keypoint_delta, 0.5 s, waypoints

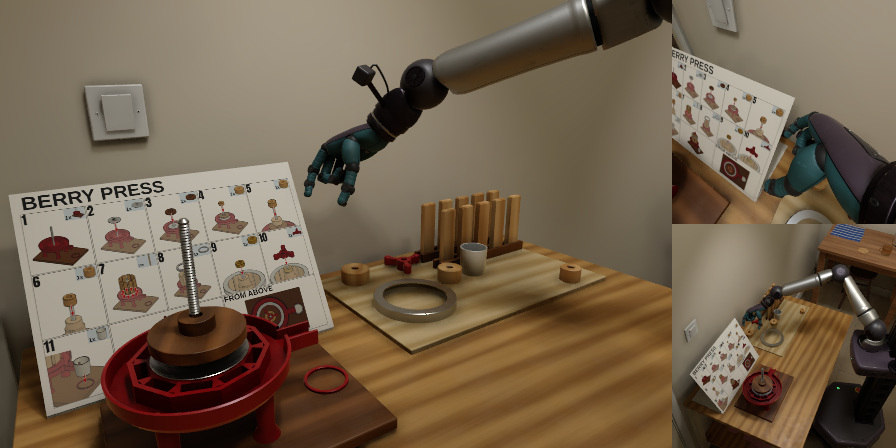R -23 183 785, -37 87 -33, -66 0 75, 50, tips 15 2 125, 15 91 125, 6 43 74, -10 40 66, -21 39 60. Base. Camera 402, -1 29 96, 100 3 0

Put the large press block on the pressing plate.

R552567591477500505494501528t500500500i500500500m500500500r500500499l500500500 B500500500
